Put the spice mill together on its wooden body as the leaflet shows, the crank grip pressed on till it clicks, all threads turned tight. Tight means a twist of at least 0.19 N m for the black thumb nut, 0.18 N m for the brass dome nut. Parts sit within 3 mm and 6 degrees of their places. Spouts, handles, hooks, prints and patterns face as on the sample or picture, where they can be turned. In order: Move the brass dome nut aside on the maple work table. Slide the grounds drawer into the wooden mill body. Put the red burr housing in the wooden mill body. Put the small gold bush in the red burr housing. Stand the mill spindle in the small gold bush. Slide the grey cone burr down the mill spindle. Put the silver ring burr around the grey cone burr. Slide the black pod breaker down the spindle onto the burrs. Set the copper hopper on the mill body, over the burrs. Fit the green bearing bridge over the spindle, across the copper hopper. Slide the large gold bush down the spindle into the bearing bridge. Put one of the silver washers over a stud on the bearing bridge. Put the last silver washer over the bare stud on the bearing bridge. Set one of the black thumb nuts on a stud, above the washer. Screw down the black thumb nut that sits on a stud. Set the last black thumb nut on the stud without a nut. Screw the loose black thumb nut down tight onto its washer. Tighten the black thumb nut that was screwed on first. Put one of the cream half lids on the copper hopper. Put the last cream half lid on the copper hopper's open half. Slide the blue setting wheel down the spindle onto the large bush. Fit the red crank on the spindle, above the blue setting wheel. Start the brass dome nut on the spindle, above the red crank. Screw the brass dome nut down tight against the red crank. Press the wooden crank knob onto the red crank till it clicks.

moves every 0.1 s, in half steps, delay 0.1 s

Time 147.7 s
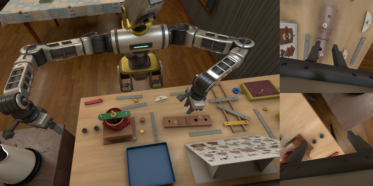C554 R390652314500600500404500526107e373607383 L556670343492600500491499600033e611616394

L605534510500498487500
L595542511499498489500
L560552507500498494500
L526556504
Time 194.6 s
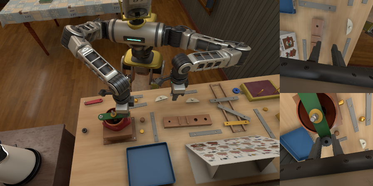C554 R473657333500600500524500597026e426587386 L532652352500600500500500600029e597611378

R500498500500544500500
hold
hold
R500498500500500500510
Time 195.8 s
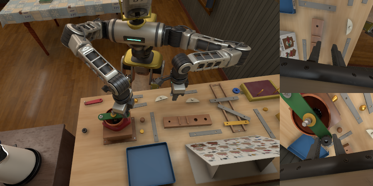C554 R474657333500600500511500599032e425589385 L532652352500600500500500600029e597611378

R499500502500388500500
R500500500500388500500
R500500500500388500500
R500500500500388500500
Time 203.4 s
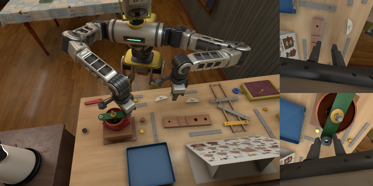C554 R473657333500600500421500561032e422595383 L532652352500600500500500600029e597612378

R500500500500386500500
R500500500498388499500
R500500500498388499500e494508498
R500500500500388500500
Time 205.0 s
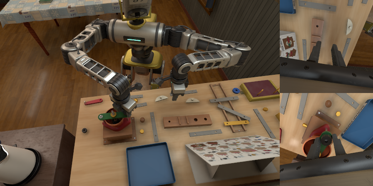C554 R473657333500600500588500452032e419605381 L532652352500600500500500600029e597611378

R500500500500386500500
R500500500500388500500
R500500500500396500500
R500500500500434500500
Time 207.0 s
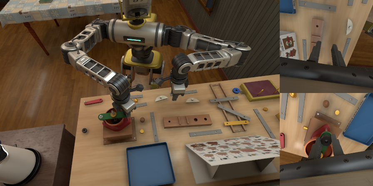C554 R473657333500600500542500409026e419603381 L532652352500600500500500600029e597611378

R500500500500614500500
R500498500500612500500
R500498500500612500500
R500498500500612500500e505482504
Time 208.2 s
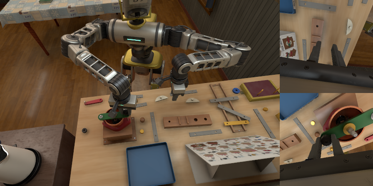C554 R473657333500600500406500535026e422595383 L532652352500600500500500600029e597611378

R500498500500614500500
R500498500500612500500
R500498500500612500500
R500498500498612499500
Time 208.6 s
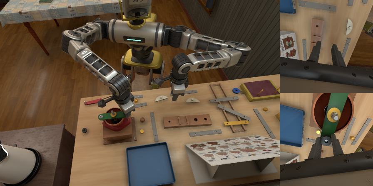C554 R473657333500600500472500596026e424592384 L532652352500600500500500600029e597611378

R500498500498612499500
R500498500498612499500
R500498500498606499500
R500498500500568500500
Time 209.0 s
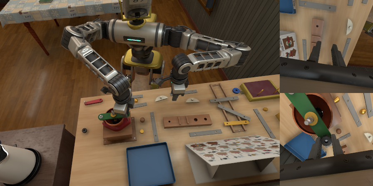C554 R473657333500600500541500591026e426588385 L532652352500600500500500600029e597611378

hold
hold
hold
R500498500500500500510
R500498500500500500506
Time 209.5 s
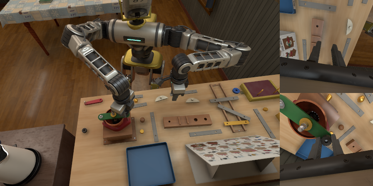C554 R473657333500600500550500586026e426588386 L532652352500600500500500600029e597611378

hold
hold
R500500500500478500500
R500500500500442500500
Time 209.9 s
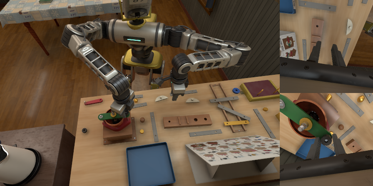C554 R474657333500600500549500587032e426588385 L532652352500600500500500600029e597611378

R500500500500416500500
R500502500500406500500
R500500500498404499500e492508498
R500500500500404500500
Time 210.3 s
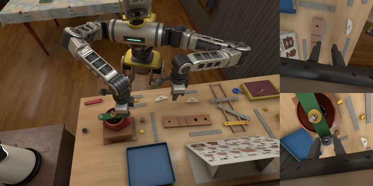C554 R474657333500600500491500600032e424591384 L532652352500600500500500600029e597612378

R498500499500404500500
R500502500500404500500
R500500500500404500500
R502500501500404500500
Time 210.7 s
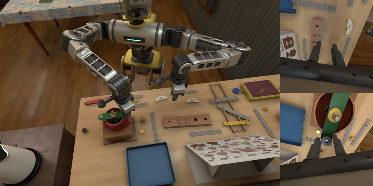C554 R473657333500600500428500570032e423594383 L532652352500600500500500600029e597612378

R500500500500404500500
R500500500500404500500
R500500500498426499500
R500500500500462500500
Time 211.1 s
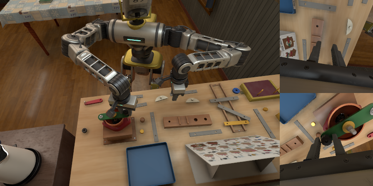C554 R474657333500600500400500508032e421597383 L532652352500600500500500600029e597612378

R500500500500490500500
R500500500
R500500500500502500468
hold
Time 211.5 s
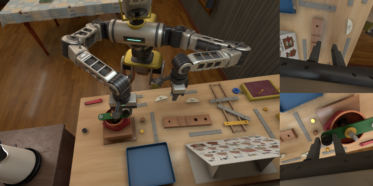C554 R474657333500600500400500499031e421597383 L532652352500600500500500600029e597612378

hold
hold
R500500500500520500500
R500500500500558500500
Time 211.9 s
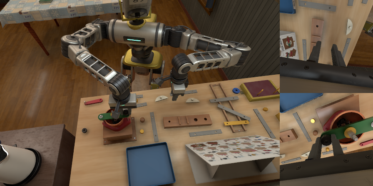C554 R473657333500600500400500505026e421597383 L532652352500600500500500600029e597612378

R500500500500586500500
R500500500500594500500
R500500500500594500500e507480506
R500500500500594500500
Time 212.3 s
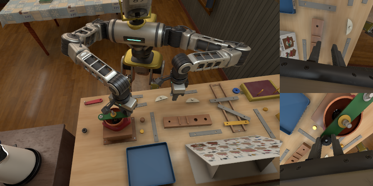C554 R473657333500600500423500564026e422594383 L532652352500600500500500600029e597611378

R500500500500596500500
R500500500500596500500
R500500500500596500500
R500500500500596500500
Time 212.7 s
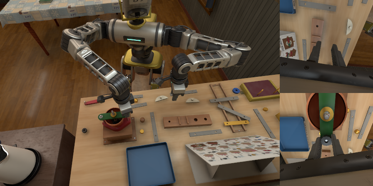C554 R473657333500600500492500600026e424591384 L532652352500600500500500600029e597611378

R500500500500596500500
R500500500500594500500
R500500500500574500500
R500500500500538500500
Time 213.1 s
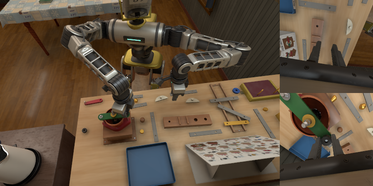C554 R473657333500600500546500589026e426588386 L532652352500600500500500600029e597611378

hold
hold
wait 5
R500502500500500500510
hold
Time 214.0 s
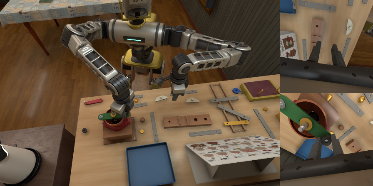C554 R473657333500600500550500587026e426588386 L532652352500600500500500600029e597611378

hold
hold
R500484500
R500458500
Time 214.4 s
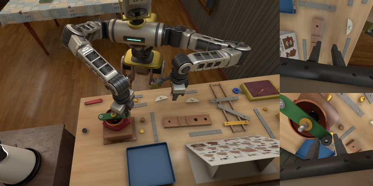C554 R473656333500600500550500587036e426587386 L532652352500600500500500600029e597611378

R490434499500496500500
R469422499500488500500
R442440498500478500500
R420480495500468500500
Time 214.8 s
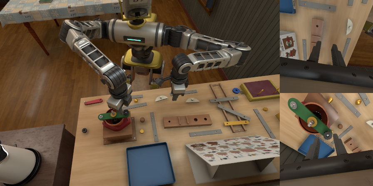C554 R467642333500600500542500591036e422582389 L532652352500600500500500600029e597611378

R406516495500464500507
R401536496500462500500
R403542496500462500500
R403544496499462502500
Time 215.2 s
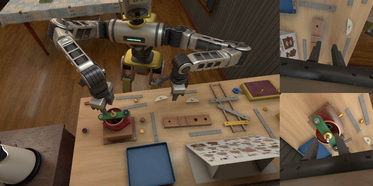C554 R449646332501600500519500598043e407586392 L532652352500600500500500600029e597611378

R403542496499462502500e445522517
R403542496500462500500e447524518
R404544495500462500500
R406552495500464500500
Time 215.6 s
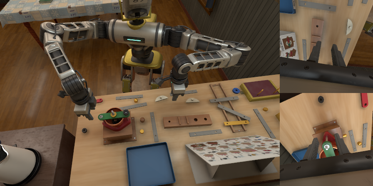C554 R429656332500600500491500600043e395592396 L532652352500600500500500600029e597611378

R411562497500466500500
R421572498500468500500
R440584497499476502500
R466594496499488502500
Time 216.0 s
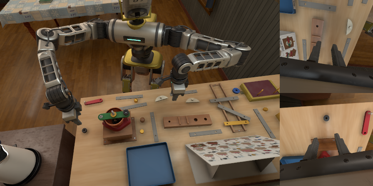C554 R410672331500600500466500594043e387601397 L531652352500600500500500600029e597611378

R486592498500494500500
R498578499
R500556500
R502536501
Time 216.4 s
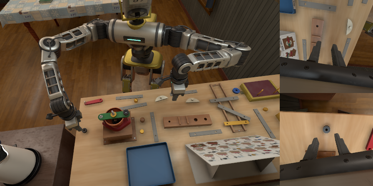C554 R408688331500600500463500593043e387610395 L532652352500600500500500600029e597611378

R500520500
R500510500
hold
hold
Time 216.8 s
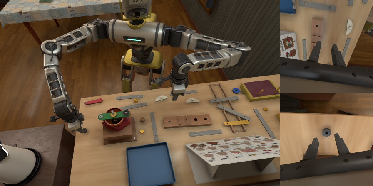C554 R408692331500600500464500593043e387611395 L532652352500600500500500600029e597611378

hold
R500520500
R500542500
R500552500
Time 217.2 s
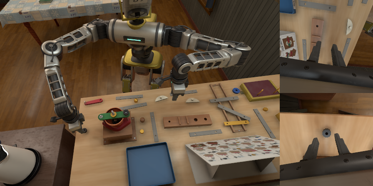C554 R408697331500600500464500593043e388613394 L532652352500600500500500600029e597611378

R500546500
R499534502
R500522500
R500510500
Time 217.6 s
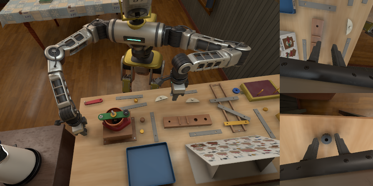C554 R408704331500600500464500593043e389618393 L532652352500600500500500600029e597611378

R500504500
hold
R500500500500500500460
R500500500500500500460
R500500500500500500465
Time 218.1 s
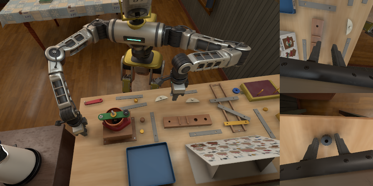C554 R408704331500600500464500593027e389618393 L532652352500600500500500600029e597611378

hold
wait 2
R500474500e500480500
R500446500
R504416499
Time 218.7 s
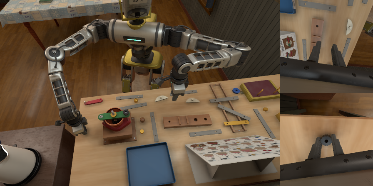C554 R408701331500600500464500593027e388614394 L531652352500600500500500600029e597611378

R510404501500496500500
R521398500500488500500
R531400501502482501500
R544406498502476501500
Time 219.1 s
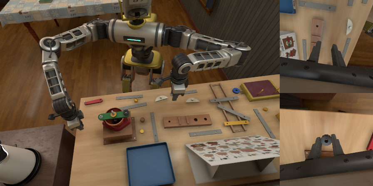C554 R412678331500600500457500590027e388604396 L532652352500600500500500600029e597611378

R555412497500470500500
R563420500500466500500
R565426500500464500500
R566432501500464500500
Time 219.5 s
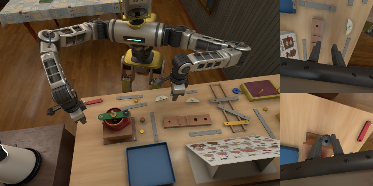C554 R423662331500600500439500579027e393596395 L532652352500600500500500600029e597611378

R567438499500464500500
R567440499500464500500
R565446498501466498500e543474488
R554470499501472498500
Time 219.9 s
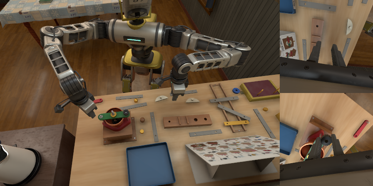C554 R437649330500600500420500560027e401591392 L532652352500600500500500600029e597611378

R540498499500480500500
R521520500500488500500
R506528500
R498526499
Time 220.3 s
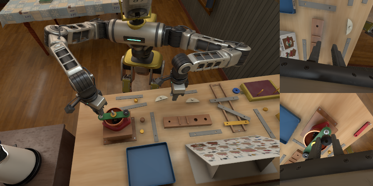C554 R444649330500600500413500549027e404591390 L532652352500600500500500600029e597611378

R498518499
hold
hold
hold
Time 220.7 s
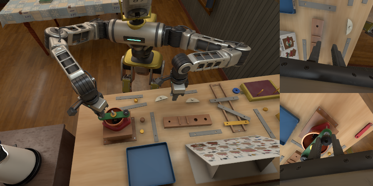C554 R444652330500600500413500550027e404592390 L532652352500600500500500600029e597611378

R498504499
R498508499
R498514501
R498516501
R500516500
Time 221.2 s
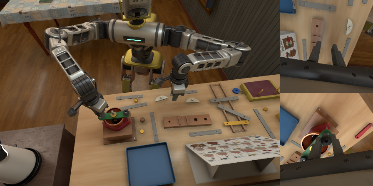C554 R443654330500600500413500550027e403593390 L532652352500600500500500600029e597611378

R500516500
R500514500
hold
hold
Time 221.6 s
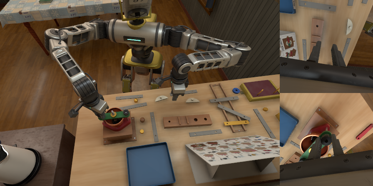C554 R444655330500600499413501550027e403594390 L532652352500600500500500600029e597611378

R499508502502538501500
R499508502502576501500
R499508502502592501500
R499508502502594501500
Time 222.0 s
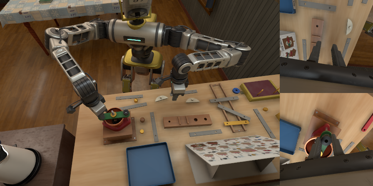C554 R444655330500600499442500581027e404592390 L532652352500600500500500600029e597611378

R499508502502594501500
R499508502502594501500
R499508502502594501500e512484503
R499508502502594499500e512482503
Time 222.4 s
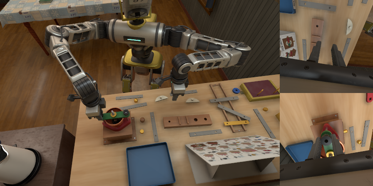C554 R444655330500600500514500599027e406589390 L532652352500600500500500600029e597611378

R499508502502594499500
R499506502502588501500
R499506502502558501500
hold
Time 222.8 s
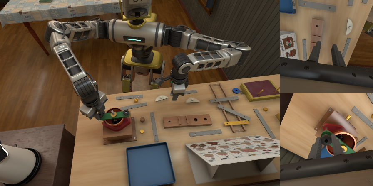C554 R444655330500600500559500581027e408586391 L532652352500600500500500600029e597611378

hold
hold
R499506502502500501510
R499506502502500501506
hold
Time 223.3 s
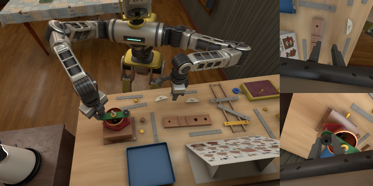C554 R444656330500600500561500580037e408586391 L532652352500600500500500600029e597611378

R500500500
hold
hold
hold
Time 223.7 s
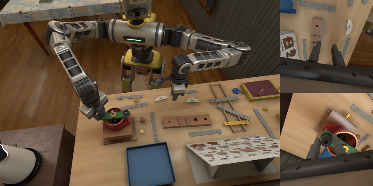C554 R443656330500600501561500580033e408587391 L532652352500600500500500600029e597611378

hold
R500502500498492499500
R500504500498478499500
R498504499500452500500
R500502500500420500500
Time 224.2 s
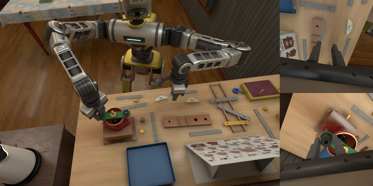C554 R443657330500600500551500586033e407587391 L532652352500600500500500600029e597611378

R500500500500398500500
R500500500500392500500
R500500500500392500500
R500500500500392500500
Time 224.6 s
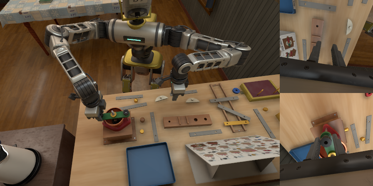C554 R443657330500600500471500596033e404591390 L532652352500600500500500600029e597611378

R500500500500392500500
R500500500500392500500
R500502500500392500500
R500500500500392500500
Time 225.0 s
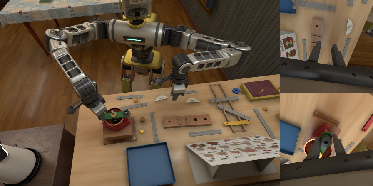C554 R443657330500600500412500547033e402595389 L532652352500600500500500600029e597611378

R500500500500392500500e499508498
R500500500500392500500
R500500500500392500500
R500500500500392500500
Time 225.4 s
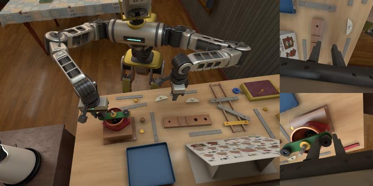C554 R443657330500600500405500470033e402598389 L532652352500600500500500600029e597611378

R500500500500392500500
R500500500500392500500
R500500500500392500500
R500500500500392500500
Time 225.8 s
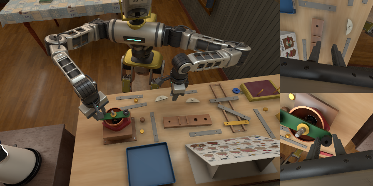C554 R443657330500600500446500416033e401601388 L532652352500600500500500600029e597611378

R500500500500392500500e498506499
R500502500500392500500
R500500500500392500500
R500500500500390500500
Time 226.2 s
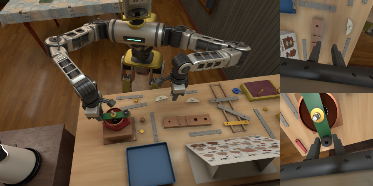C554 R443657330500600500521500402033e400603388 L532652352500600500500500600029e597611378

R500500500500390500500
R500502500500392500500
R500500500500392500500
R500500500500392500500e501502498
